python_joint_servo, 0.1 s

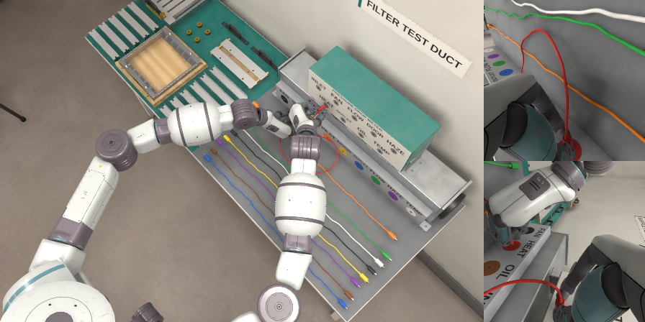R joints 128 11 -82 53 85 -30 -71, 1113 107 213, 87 0 -49, 0 100 0, 0, tips 21 42 153, 27 70 155, 9 56 78. L joints 123 35 -90 64 91 -33 -95, 1095 215 54, 87 18 -46, 1 92 39, 0, tips 21 -45 153, 24 -73 154, 8 -56 78. Torso joints 267. Base. Camera 546 -370 1479, 18 37 -91, 75 -65 -12
right.servo_j([2.230, 0.197, -1.432, 0.918, 1.489, -0.527, -1.236])
right.gripper.move(0.000)
right.move_thumb(0.021, 0.042, 0.153)
right.move_index(0.027, 0.070, 0.155)
right.move_middle(0.009, 0.056, 0.078)
left.servo_j([2.144, 0.611, -1.575, 1.117, 1.584, -0.583, -1.663])
left.gripper.move(0.000)
left.move_thumb(0.021, -0.045, 0.153)
left.move_index(0.024, -0.073, 0.154)
left.move_middle(0.008, -0.056, 0.078)
torso.move(0.267)
base.move(0.000, 0.000, 0.000)

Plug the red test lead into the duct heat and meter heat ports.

right.servo_j([2.227, 0.185, -1.432, 0.897, 1.488, -0.523, -1.239])
right.move_thumb(0.025, 0.074, 0.140)
right.move_index(0.031, 0.038, 0.140)
right.move_middle(0.009, 0.055, 0.079)
left.servo_j([2.136, 0.600, -1.566, 1.090, 1.600, -0.584, -1.692])
left.move_thumb(0.025, -0.076, 0.140)
left.move_index(0.030, -0.043, 0.140)
